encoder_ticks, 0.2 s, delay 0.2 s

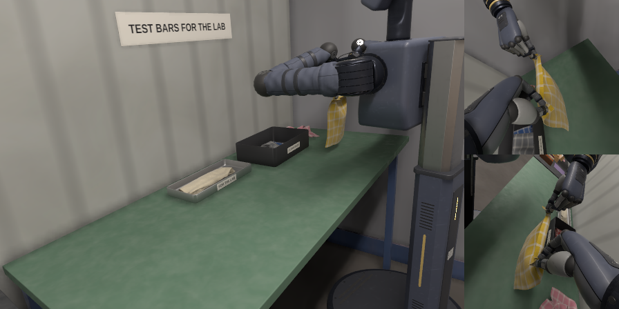R joints 76 77 -62 107 124 -87 -60, 413 -310 274, 0 0 -100, -5 100 0, 0, tips 15 48 124, 15 62 125, 7 45 63, -10 43 56, -22 42 51. L joints 85 10 -74 116 69 -77 40, 367 -127 275, -1 0 -100, -42 91 0, 0, tips 16 -47 123, 15 -61 125, 7 -45 63, -10 -43 56, -22 -42 51. Torso joints 725. Base. Camera -492 1146 530, 75 -58 -31, -63 -77 -9
2913,2924,1339,3263,3457,1063,1360,0,15,48,124,15,62,125,7,45,63,-10,43,56,-22,42,51,3018,2166,1212,3370,2838,1167,2501,0,16,-47,123,15,-61,125,7,-45,63,-10,-43,56,-22,-42,51,725,0,0,2048

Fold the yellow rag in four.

2888,2907,1322,3247,3435,1093,1336,0,16,58,120,17,52,122,7,45,63,-10,43,56,-21,41,51,2988,2183,1189,3363,2808,1193,2477,0,16,-54,120,16,-52,122,7,-45,63,-10,-43,55,-21,-42,51,725,0,0,2048
